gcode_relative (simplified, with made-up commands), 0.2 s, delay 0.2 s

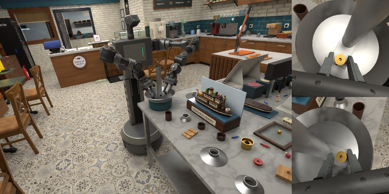R 522 3 122, 50 34 -79, 57 -82 1, 33. L 516 123 121, 20 -57 -79, -94 -33 0, 33. Base. Camera 1598 -412 680, -85 28 -44, 35 93 -9

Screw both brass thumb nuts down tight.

T1 G91 G1 X0.0 Y-0.4 Z0.3 A0.0 B0.0 C14.7 S33.3
T2 G91 G1 X-0.2 Y0.2 Z-0.1 A0.1 B-0.5 C13.6 S33.3
